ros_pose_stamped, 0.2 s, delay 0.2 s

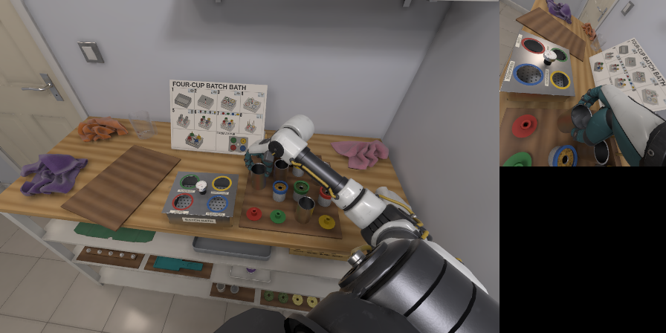R 470 -406 143, 0 -1 -100, 96 27 0, 47, tips 15 16 125, 24 78 126, 7 78 125, -10 40 61, -21 39 55. Base. Head -37 45. Camera 56 -56 695, 57 -43 -70, -60 -80 0
pose: {position: {x: 0.4695, y: -0.4058, z: 0.1428}, orientation: {x: 0.602, y: 0.798, z: -0.001, w: 0.003}}
gripper: {position: 0.0467}
thumb: {thumb_x: 0.0147, thumb_y: 0.0160, thumb_z: 0.1246}
index: {index_x: 0.0241, index_y: 0.0776, index_z: 0.1255}
middle: {middle_x: 0.0065, middle_y: 0.0777, middle_z: 0.1253}
ring: {ring_x: -0.0096, ring_y: 0.0399, ring_z: 0.0612}
little: {little_x: -0.0206, little_y: 0.0393, little_z: 0.0550}
base: {forward: 0.0000, left: 0.0000, turn_left: 0.000}
head: {pan: -0.648, tilt: 0.779}

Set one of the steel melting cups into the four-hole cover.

pose: {position: {x: 0.4946, y: -0.3300, z: 0.2034}, orientation: {x: 0.540, y: 0.841, z: 0.000, w: 0.001}}
gripper: {position: 0.0319}
thumb: {thumb_x: 0.0161, thumb_y: 0.0366, thumb_z: 0.1213}
index: {index_x: 0.0228, index_y: 0.0668, index_z: 0.1242}
middle: {middle_x: 0.0064, middle_y: 0.0677, middle_z: 0.1231}
ring: {ring_x: -0.0096, ring_y: 0.0404, ring_z: 0.0579}
little: {little_x: -0.0206, little_y: 0.0393, little_z: 0.0523}
base: {forward: 0.0000, left: 0.0001, turn_left: 0.000}
